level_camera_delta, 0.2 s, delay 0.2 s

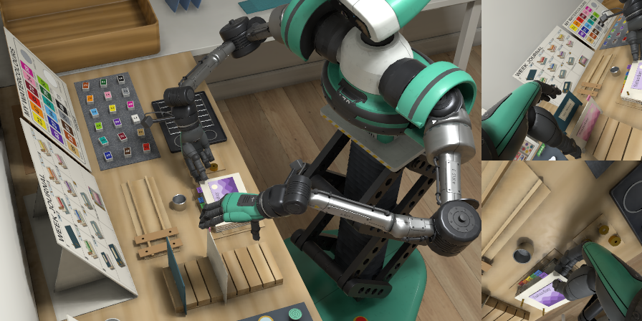R -87 1500 1466, 43 44 -79, -10 89 44, 13, tips 15 33 124, 24 61 126, 6 62 125, -10 41 63, -22 40 56. L -10 1347 1167, -21 98 8, 93 22 -29, 96, tips 15 12 123, 21 -106 124, 4 -106 125, -13 -107 122, -28 -104 102. Base. Camera 1553, 1 70 71, 100 -1 0

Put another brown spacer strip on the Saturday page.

R490491509522499507499t500500500i500500500m500500500r500500503l500500502 L500500500 B500500500
